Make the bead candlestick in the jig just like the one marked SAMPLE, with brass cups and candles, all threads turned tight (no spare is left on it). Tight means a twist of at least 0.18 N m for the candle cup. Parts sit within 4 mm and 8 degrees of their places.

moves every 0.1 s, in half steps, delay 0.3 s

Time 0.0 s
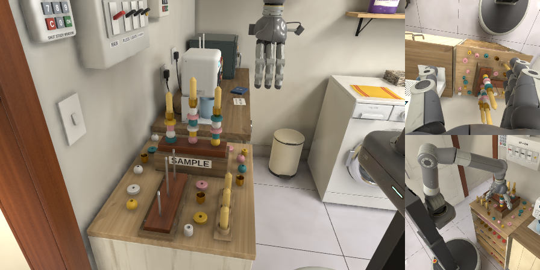C529 R552558465500600500494500400152t500408676i530590678m500590678r470590678e621456402

hold
R500494500
R500482500e500482500
R500466500e501464502
R500456500e500456500
R500448500e500456496
R500452500e501458497
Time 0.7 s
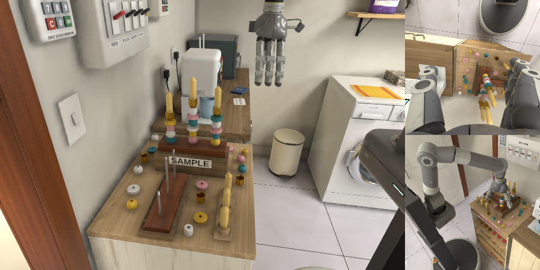C529 R552553465500600500494500400152t500408676i530590678m500590678r470590678e621452402

R502458499e500460500
R500462500e500460500
R500466500e499460503
R500478500e500466507
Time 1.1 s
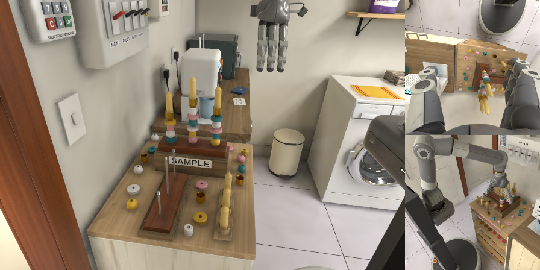C529 R552542465500600500494500400152t500408676i530590678m500590678r470590678e621442402

R500492500
hold
hold
hold
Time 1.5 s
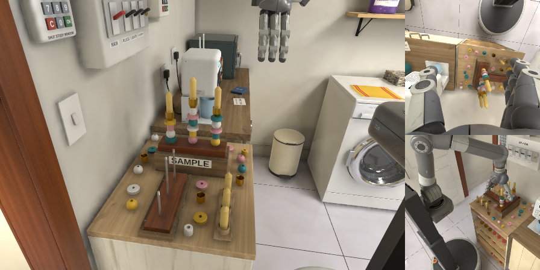C529 R552538465500600500494500400152t500408676i530590678m500590678r470590678e621436403

hold
B500500498
B500500492
B500500481
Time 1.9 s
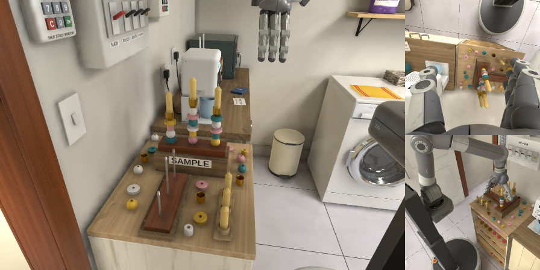C529 R552538465500600500494500400152t500408676i530590678m500590678r470590678e621436402

B500500469
R501500502 B500500458
B500500450
R503500500 B500500442
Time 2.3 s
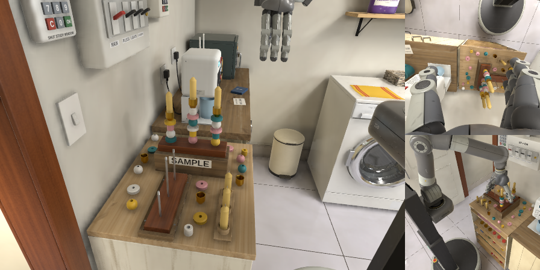C529 R557538470500600500489500401152t500408676i530590678m500590678r470590678e623436403

B500500435
B500500430
B500500426
R501500501 B500500424
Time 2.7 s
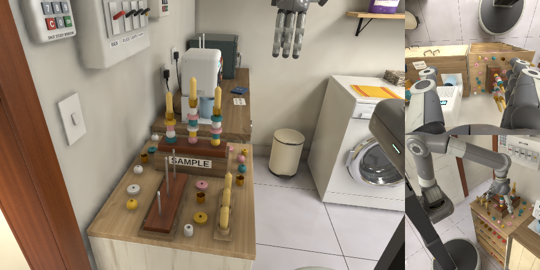C529 R576538483500600500471500404152t500408676i530590678m500590678r470590678e629436406

B500500424
B500500426
B500500429
B500500434
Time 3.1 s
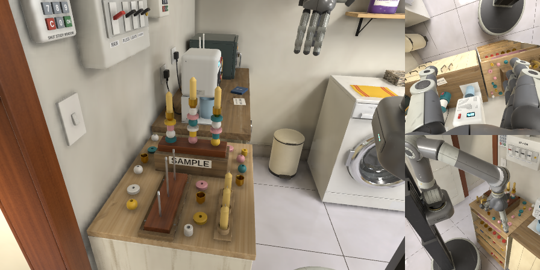C529 R608538496500600500447500415152t500408676i530590678m500590678r470590678e637436408

R498498499 B500500440
B500500449
R498500499 B500500458
B500500467
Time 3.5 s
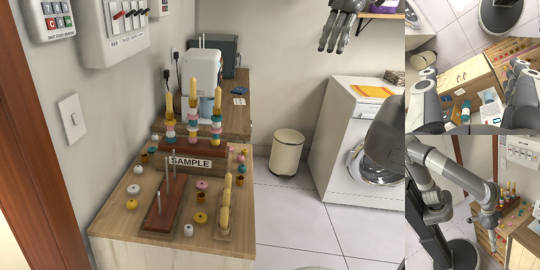C529 R633538500500600500432500427152t500408676i530590678m500590678r470590678e645436408

R498500499 B500500479
B500500490
R496500499 B506500498
B520500500
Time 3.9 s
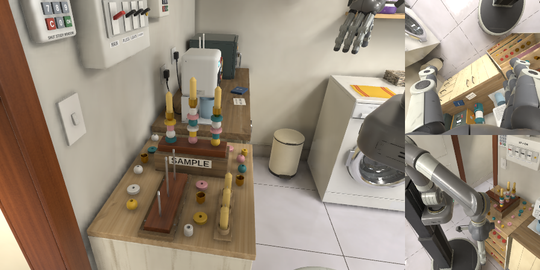C529 R644538500500600500426500433152t500408676i530590678m500590678r470590678e649436407

B534500501
R494502509 B539500501
B533500500
B519500500
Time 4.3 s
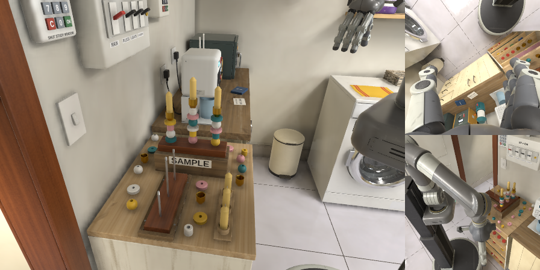C529 R639538506500600500425500433152t500408676i530590678m500590678r470590678e643436413

hold
hold
hold
hold
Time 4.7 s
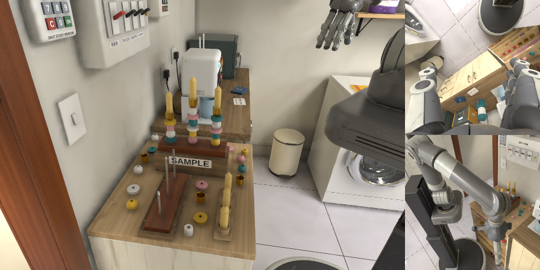C529 R632538514500600500425500433152t500408676i530590678m500590678r470590678e637436421

E503500
E520502
E549504
E583507
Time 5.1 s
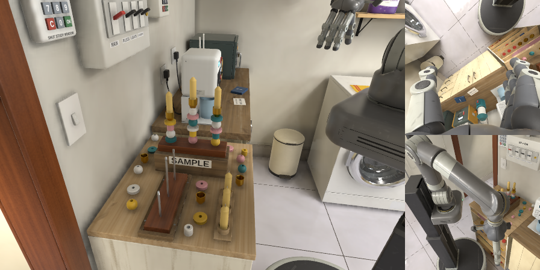C529 R632538513500600500425500433152t500408676i530590678m500590678r470590678e637436420

E610509
E624510
E622510
E603508
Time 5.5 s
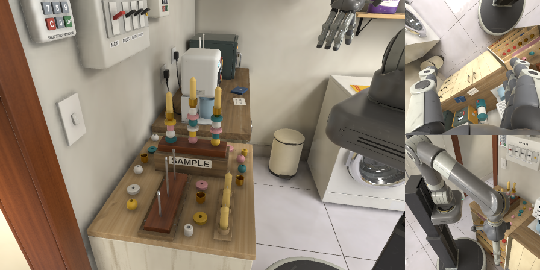C529 R632538513500600500425500433152t500408676i530590678m500590678r470590678e637436420

E572506
hold
hold
hold
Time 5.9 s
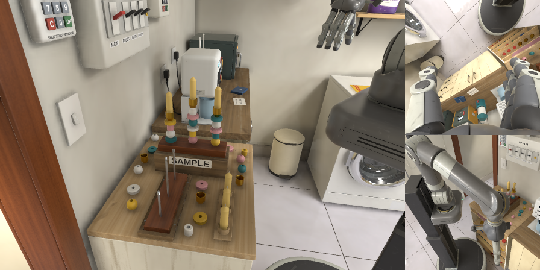C529 R632538513500600500425500433152t500408676i530590678m500590678r470590678e637436420

hold
hold
hold
hold
R490504490t500508500i500492500m500492500r500492500
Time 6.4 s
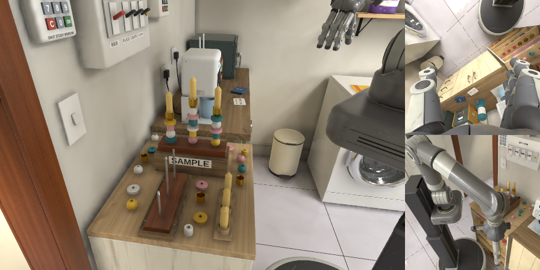C529 R632538513500600500425500433152t500408676i530590678m500590678r470590678e637436420

R475508479t500512500i500488500m500488500r500488500
R452512462500498500500i500489500m500489500r500489500
R431518444t500509499i500490499m500490499r500490499
R418524433500498500500t500507499i500489499m500489499r500489499
R414526428t500507500i500489500m500489500r500489500
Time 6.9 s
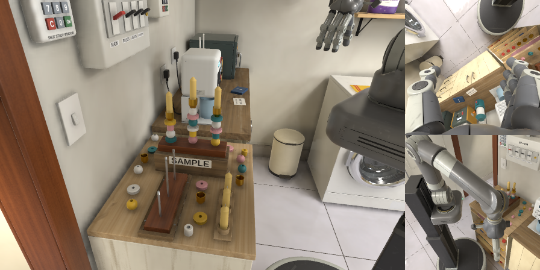C529 R625540507500600500426500433136t500419676i530578679m500578679r470578679e633434417

R411526427498498501500t500507500i500488500m500488500r500488500
R411526427498496501500t500507500i500488500m500488500r500488500
R411528427t500508500i500488500m500488500r500488500
R411528427499498503500t500508500i500488500m500488500r500488500e442502447
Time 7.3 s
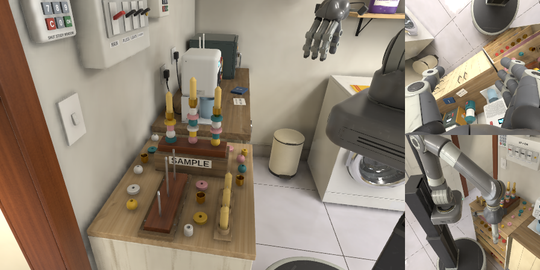C529 R608545493501600500427500432118t500426676i530566678m500566678r470566678e618431406

R412526429t500509499i500488500m500488500r500488500e448506450
R413528431t500510499i500488500m500488500r500488500e463506456
R410528430499498503500t500511500i500488500m500488500r500488500e473506462
R410528430t500511500i500488500m500488500r500488500e491502475
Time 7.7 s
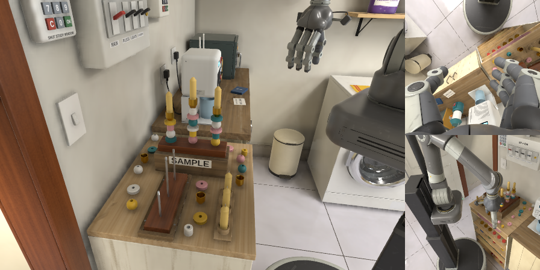C529 R585553475500600500428500431092t500435676i530550678m500550678r470550678e606432394

R409528431t500511500i500488500m500488500r500488500e519496501
R414528437497500504500t500511500i500495500m500495500r500495500e527494520
R433522452t500512500i500495500m500495500r500495500
R453514468t500512500i500496500m500496500r500496500
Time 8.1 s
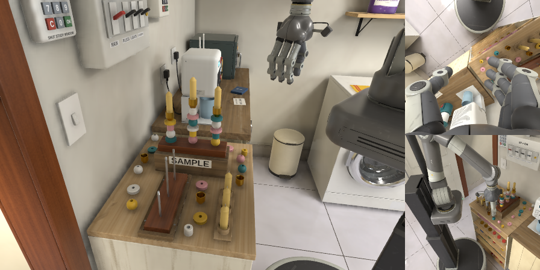C529 R567558461500600500428501430069t500446676i530538678m500538678r470538678e604432388

R462510475t500512500
R465512478t500503500i500499500m500499500r500499500e525496543
R465512478t500506499i500495499m500495499r500495499e546498577
R463512477499502503500t500505500i500499500m500499500r500499500e557502601
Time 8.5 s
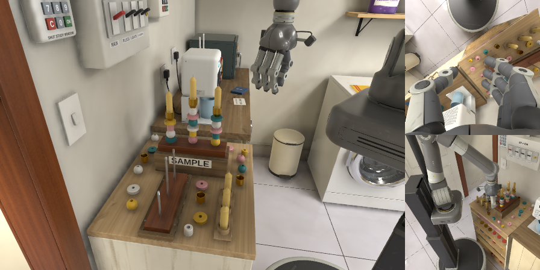C529 R556562452499600500428499430051t500458676i530533678m500533678r470533678e606432393

R462512475e536508592
R459514474t500501500e511510567
R457514471t500509498i500496499m500496499r500496499e497514558
R458514473t500502500i500501500m500501500r500501500e492514557
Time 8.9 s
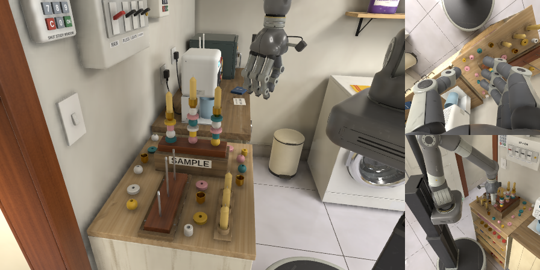C529 R547565446498600499427498431043t500465676i530531678m500531678r470531678e616432412

R457516471499502503500e483516557
R451518467t500498501e477522562
R446520463501502502500e471528568
R441522461e459536572
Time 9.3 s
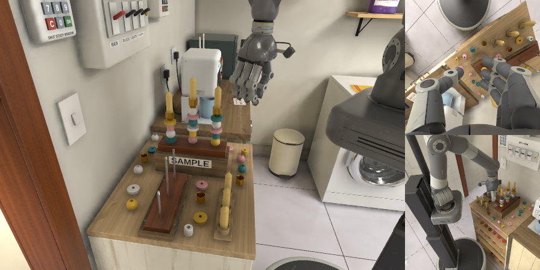C529 R538568440498600499427498432039t500468675i530530678m500530678r470530678e613436425

R434526458499502503500e446544572
R425528454499502503500e431542553
R420532452501502502500e418538528
R418534449501502502500e412536513
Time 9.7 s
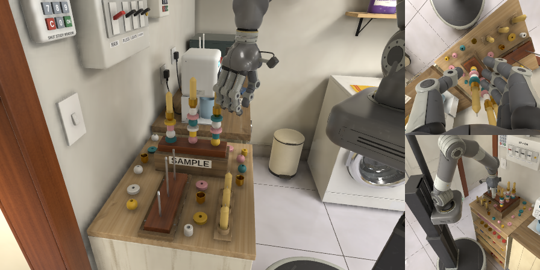C529 R522575430497600499426497433042t500467676i530531678m500531678r470531678e604444442

R415536448500504504500e410540505
R409540449
R407546450500502504500
R405550449500502504500
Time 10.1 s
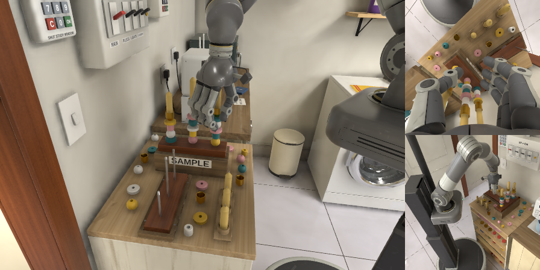C529 R504583419497600499424497435042t500467676i530531678m500531678r470531678e583453446

R406552453500502504500
R408554456501502506500
R410558460e421568475
R411564461501498506500e425574474
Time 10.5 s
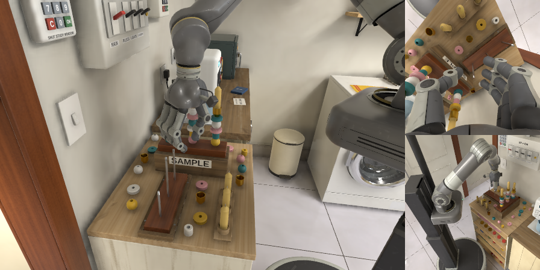C529 R485593409496600499423496436042t500467676i530531678m500531678r470531678e561467443

R414572467e428578468
R418574469501498506500e434580465
R425576474502496508500e445578466
R435574480e455574467
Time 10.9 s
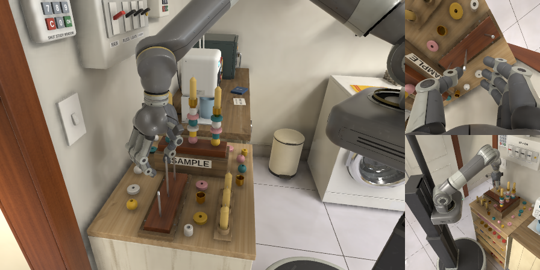C529 R465608400494600500424495436042t500467676i530531678m500531678r470531678e543484436

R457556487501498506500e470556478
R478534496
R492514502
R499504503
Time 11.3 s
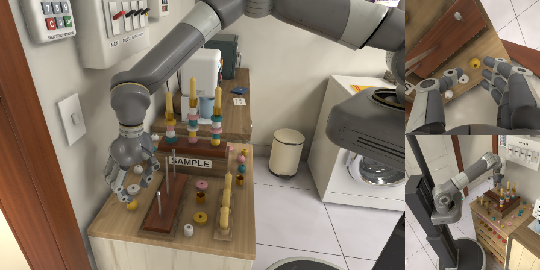C529 R452624395491600501425494434042t500467676i530531678m500531678r470531678e532501429

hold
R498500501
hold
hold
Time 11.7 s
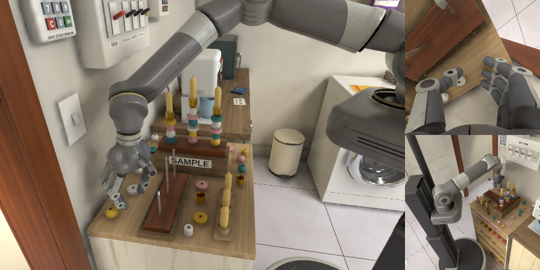C529 R451626395490599501425493434042t500467676i530531678m500531678r470531678e532502429

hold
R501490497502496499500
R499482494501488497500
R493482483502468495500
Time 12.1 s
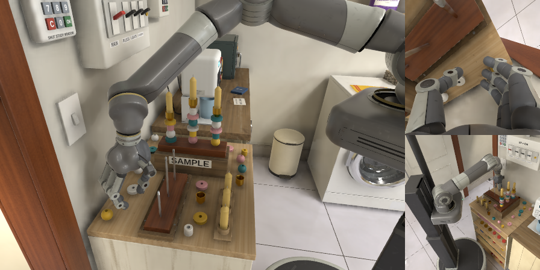C529 R450626395490599501425493434042t500467676i530531678m500531678r470531678e532502429

R487488475504446491500
R477494474504428495500
R471498475505422504500
R470502482501426515500
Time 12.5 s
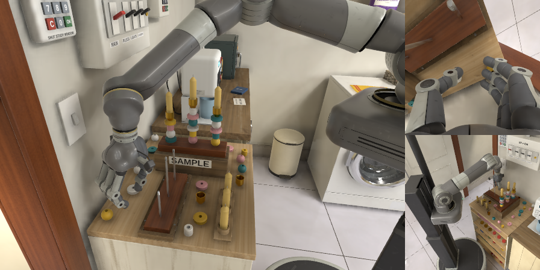C529 R449623391493600501443497418042t500467676i530531678m500531678r470531678e530503426

R469502485498432522500e506512528
R468504492494442523500e512518543
R470506495490456524500
R479508500491472516500
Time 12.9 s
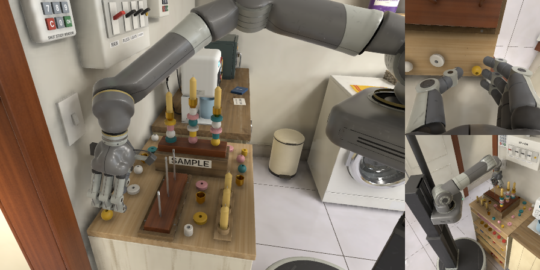C529 R441623386483598495503496400042t500467676i530531678m500531678r470531678e530507427

R488508499494486510500
R496506500497494506500
R498504501
hold
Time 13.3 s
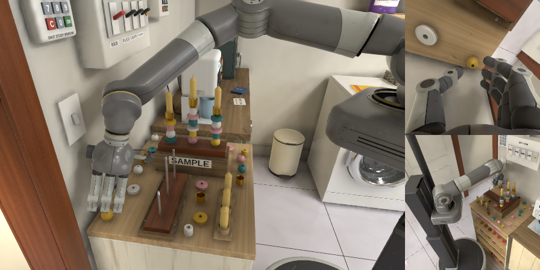C529 R437625386475596486523492403042t500467676i530531678m500531678r470531678e532511434

R502502499
hold
R500500500
hold
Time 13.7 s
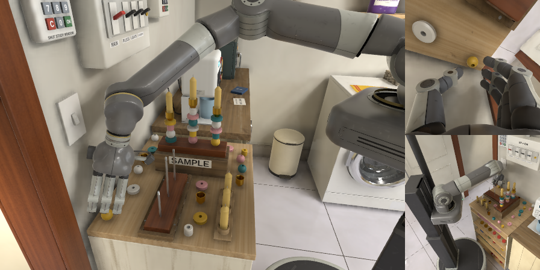C529 R437625386474595486523492403042t500467676i530531678m500531678r470531678e532512435

hold
R498508501500500496500
R496516500498500492500
R493528499498500488500
R494534501499500485500
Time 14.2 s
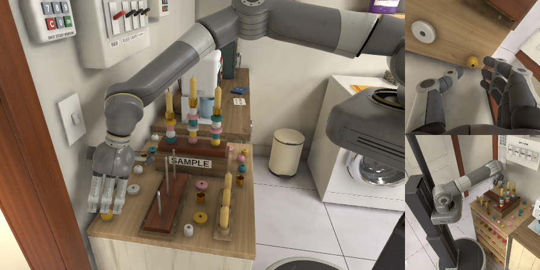C529 R436627386476596486523491403042t500467676i530531678m500531678r470531678e531513434

R497532499499500489500
R500526500
R502516499
hold
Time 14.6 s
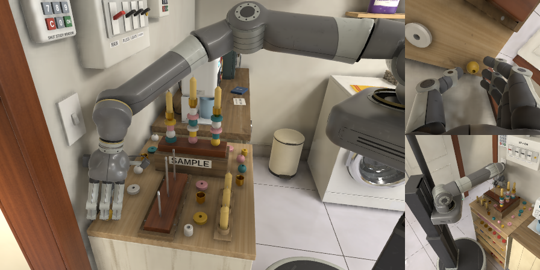C529 R435633386484597484522488403042t500467676i530531678m500531678r470531678e529521430

R498500501
hold
hold
hold
Rt500505500i500495500m500495500r500495500
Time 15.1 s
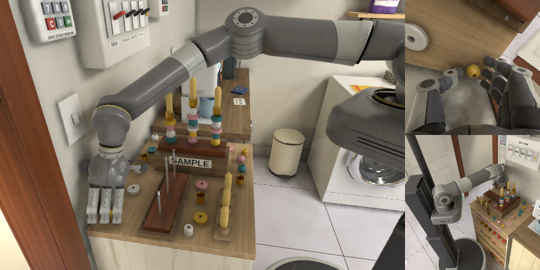C529 R435635386484597484522488403042t500467676i530531678m500531678r470531678e528523429

hold
Rt500505500
Rt500505500i500495500m500495500r500495500
Rt500505500i500495500m500495500r500495500
Rt500501500i500501500m500501500r500501500
Rt500503499i500499500m500499500r500499500
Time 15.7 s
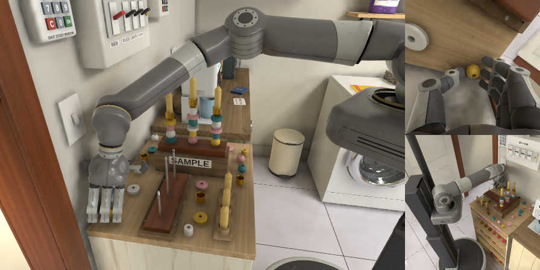C529 R435635386484597484522488403033t500471676i530527678m500527678r470527678e528523429

Rt500506498i500498499m500497499r500498499
Rt500508497i500496499m500495499r500496499
hold
R500496500t500507498i500497499m500494498r500497499
